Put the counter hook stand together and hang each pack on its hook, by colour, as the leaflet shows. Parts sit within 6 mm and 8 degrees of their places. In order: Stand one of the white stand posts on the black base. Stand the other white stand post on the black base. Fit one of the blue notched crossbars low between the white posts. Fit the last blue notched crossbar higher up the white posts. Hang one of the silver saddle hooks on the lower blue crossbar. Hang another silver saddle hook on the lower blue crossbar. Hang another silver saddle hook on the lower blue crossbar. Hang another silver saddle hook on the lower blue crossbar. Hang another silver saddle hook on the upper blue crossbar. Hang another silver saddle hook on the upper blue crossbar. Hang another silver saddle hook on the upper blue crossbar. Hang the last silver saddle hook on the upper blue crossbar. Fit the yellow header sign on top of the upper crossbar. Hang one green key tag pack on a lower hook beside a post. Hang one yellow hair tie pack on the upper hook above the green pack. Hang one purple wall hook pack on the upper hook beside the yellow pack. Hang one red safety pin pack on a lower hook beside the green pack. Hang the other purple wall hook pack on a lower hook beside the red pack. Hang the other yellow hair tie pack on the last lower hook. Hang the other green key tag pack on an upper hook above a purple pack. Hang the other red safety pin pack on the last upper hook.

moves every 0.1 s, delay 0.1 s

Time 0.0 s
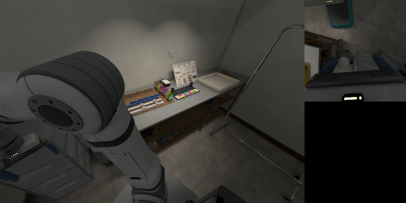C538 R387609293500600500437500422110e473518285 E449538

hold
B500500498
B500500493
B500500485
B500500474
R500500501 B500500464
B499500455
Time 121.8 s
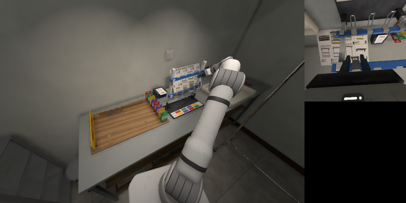C541 R598602453467571562412500453034e568548338 E486541

R500499500
R502496497
R504491492
R506484487501500499500
R507478486501500498500
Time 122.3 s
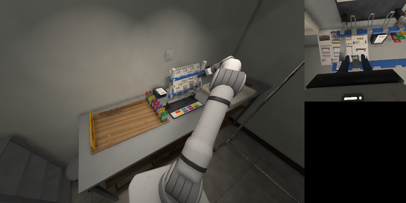C541 R598601452467571562412500453035e568547337 E486541

R502474484500501496503
R493471480500501495500
R480474474499501494500
R467484470497501494500
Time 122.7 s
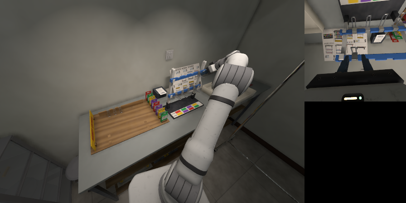C541 R599590444471572563411505454038e564540330 E486541

R458496470495501495500
R453505472494501497500
R452511474493501498500
R451515476493501499500
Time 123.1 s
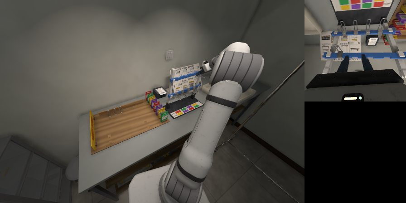C541 R583587432477577560411509455038e551527317 E486541

R451518478494501499500
R451519480494501499500
R451520481494501500500
R450521482494501500500
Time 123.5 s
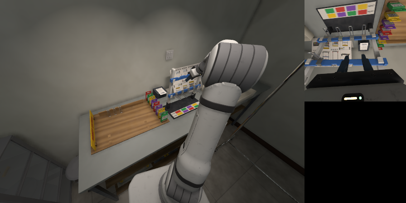C541 R563594423480582553410507456038e541521308 E486541

R450522483494501500500
R450522484494501500500
R450522485495501501500
R450523486495501501500
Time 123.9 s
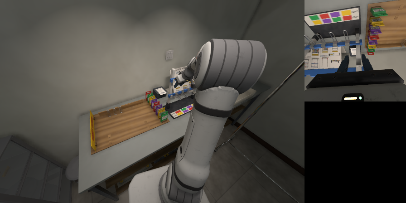C541 R542603415481587546410503457038e533519303 E486541

R450523487495500501500
R449523489495500500500
R449523490496500500500
R449523490496500501500
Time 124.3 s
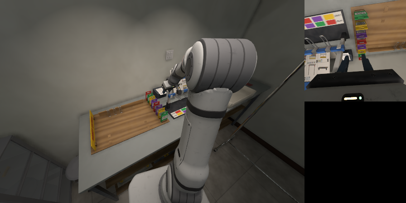C541 R521613409482590540409500458038e528518303 E486541

R449523491496500501500
R449523493496500501500
R448523494497500500500
R448523495497500500500
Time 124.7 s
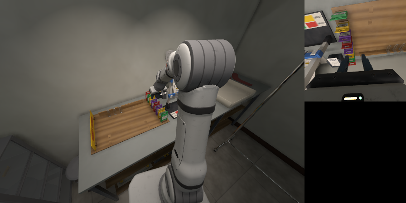C541 R499623406481592535409498459038e522519307 E486541

R448523496
R448522498498500501500
R448522499498499500500
R448522500498499500500
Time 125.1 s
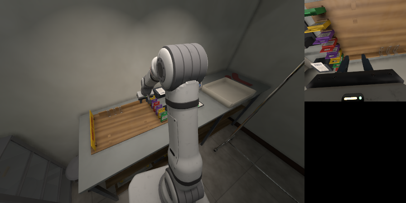C541 R478632404482593532409496459038e513523314 E486541

R448522502
R448521504500499500500
R448521506
R449522508500498500500
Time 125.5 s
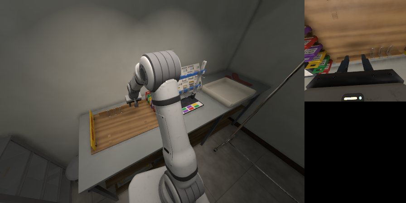C541 R456642404482594530409497458038e502529322 E486541

R450523511501498499500
R452525514
R458527516502499499500
R468529517502498499500
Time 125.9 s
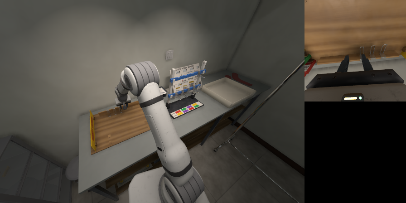C541 R435652409483594531410498456038e488540331 E486541

R479527514
R490521510
R497512506
hold
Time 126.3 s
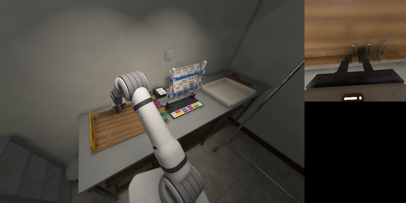C541 R425663414484593532411500455038e480551337 E486541

hold
hold
hold
R500504501
R499509503500500500491
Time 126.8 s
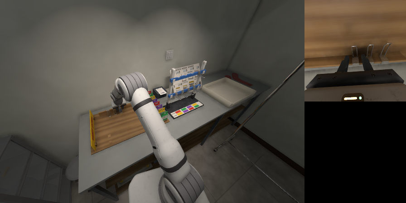C541 R425664415483593532411500455038e479552338 E486541

R498515505
R497517506
R498514505
R498509504
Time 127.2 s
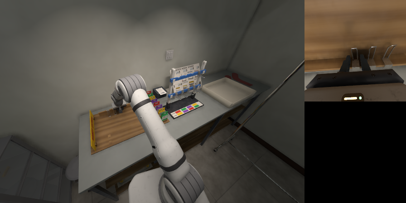C541 R424669417484593532411500455029e478556341 E486541

hold
R500501500
hold
R500499500500500500470
R500500500
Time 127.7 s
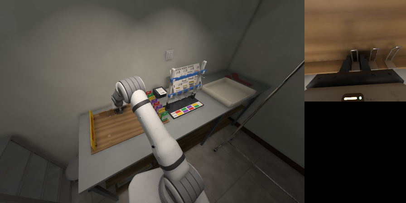C541 R423672418483593532411500455029e477558342 E486541

hold
hold
hold
hold
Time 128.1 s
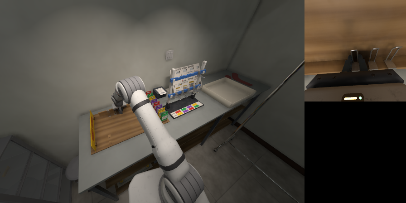C541 R423672418484593532411500455019e477558342 E486541

R500495500
R500486500
R502475500
R505468500
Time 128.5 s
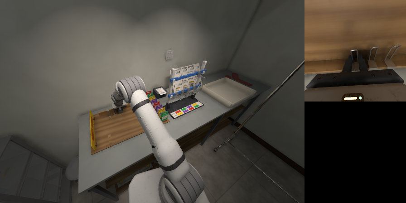C541 R424670418484593532411500455018e478557341 E486541

R515464499
R530463498
R542464497
R549468496
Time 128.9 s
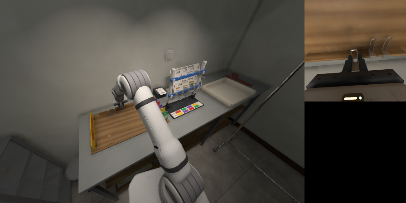C541 R430656417483593532411500455018e484547337 E486541

R551473495
R553476494
R553477493
R554477493499500499500
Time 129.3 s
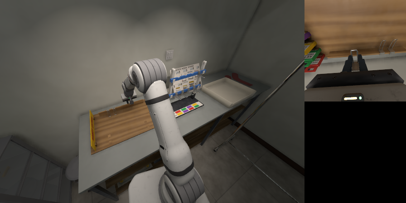C541 R448645416483593532411500454018e498536330 E486541

R554478493
R554479493498499500500
R554480492
R554480492498499500500
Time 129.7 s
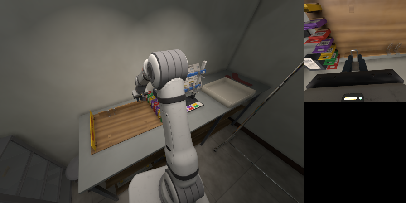C541 R473634413483594531411499454018e510528322 E486541

R554479492
R554479492498500500500
R554479492498500500500
R554479493498499500500
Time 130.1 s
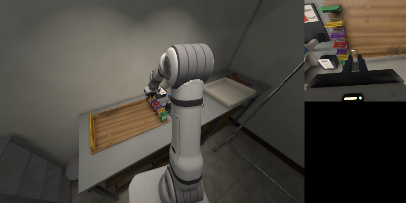C541 R496626410482594529412497453018e520522314 E486541

R554478494498499500500
R554477495
R553477496498500500500
R553477498498499500500
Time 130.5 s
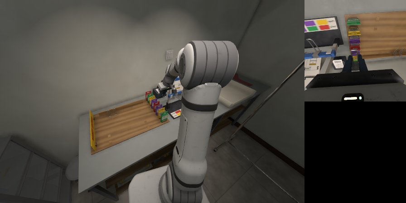C541 R518617407481595526412495452018e528520308 E486541

R553477501
R553476504499500499500
R553476507499500499500
R552476511
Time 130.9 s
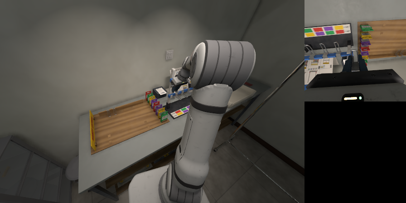C541 R540607407480595524413494452018e534520308 E486541

R551477516
R550478520501500499500
R549480525502501499500
R548483529502501499500
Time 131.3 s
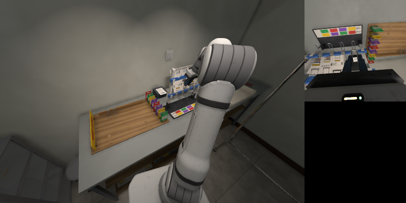C541 R562597414481595524413495451018e541523314 E486541

R545486534503501499500
R541490539503501499500
R530496540503501499500
R516504539503500499500
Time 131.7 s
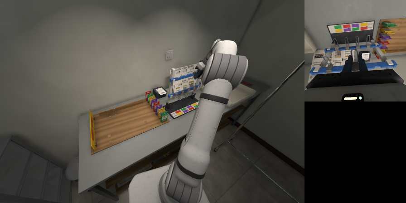C541 R581590428482595527412497452018e552533328 E486541

R504508532502500499500
R496509522
R495506512
R497503504
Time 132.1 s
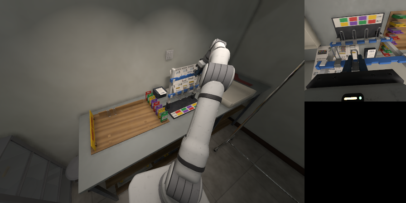C541 R585593440483594529412499452018e556543339 E486541

R499500501
hold
hold
R500501500500500499500
